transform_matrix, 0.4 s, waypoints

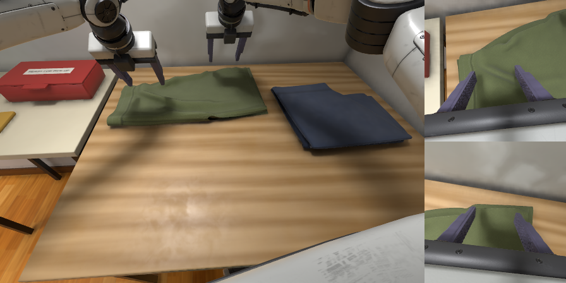R 756 -240 858, 50 -11 -86, -20 -98 1, 84. L 665 35 864, 50 -10 -86, -20 -98 0, 84. Base. Head -16 50. Camera 144 -21 1160, 62 -18 -77, -27 -96 0
right matrix: 0.844 -0.203 0.496 0.756 -0.172 -0.979 -0.109 -0.240 0.508 0.007 -0.861 0.858; gripper: 0.084
left matrix: 0.842 -0.205 0.499 0.665 -0.176 -0.979 -0.104 0.035 0.510 0.000 -0.860 0.864; gripper: 0.084
base: 0.000 0.000 0.000
head: -0.278 0.872

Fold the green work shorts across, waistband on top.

right matrix: 0.850 -0.198 0.488 0.758 -0.168 -0.980 -0.104 -0.199 0.499 0.006 -0.866 0.859; gripper: 0.076
left matrix: 0.848 -0.196 0.492 0.601 -0.170 -0.981 -0.098 -0.017 0.502 0.000 -0.865 0.867; gripper: 0.076
